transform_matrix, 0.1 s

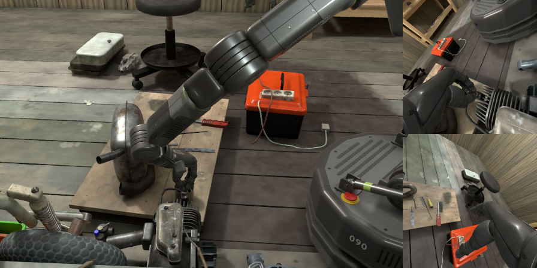R 604 5 603, 0 0 -100, 100 0 0, 96, tips 15 -12 123, 21 106 124, 4 106 125, -13 107 122, -28 104 102. L 407 498 252, 0 0 -100, -7 100 0, 1, tips 16 -38 124, 24 -53 124, 6 -56 126, -10 -43 56, -22 -42 51. Camera -199 960 965, 62 -53 -58, -65 -76 0
right matrix: 0.000 1.000 -0.002 0.604 1.000 0.000 -0.002 0.005 -0.002 -0.002 -1.000 0.603; gripper: 0.096; thumb: 0.015 -0.012 0.123; index: 0.021 0.106 0.124; middle: 0.004 0.106 0.125; ring: -0.013 0.107 0.122; little: -0.028 0.104 0.102
left matrix: -0.997 -0.071 -0.002 0.407 -0.071 0.997 -0.002 0.498 0.002 -0.002 -1.000 0.252; gripper: 0.001; thumb: 0.016 -0.038 0.124; index: 0.024 -0.053 0.124; middle: 0.006 -0.056 0.126; ring: -0.010 -0.043 0.056; little: -0.022 -0.042 0.051

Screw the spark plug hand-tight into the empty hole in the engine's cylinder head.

right matrix: 0.000 1.000 -0.002 0.604 1.000 0.000 -0.002 0.006 -0.002 -0.002 -1.000 0.602
left matrix: -0.953 -0.303 -0.002 0.408 -0.303 0.953 -0.003 0.498 0.003 -0.002 -1.000 0.251; gripper: 0.002; thumb: 0.016 -0.037 0.124; index: 0.024 -0.054 0.124; middle: 0.006 -0.057 0.126
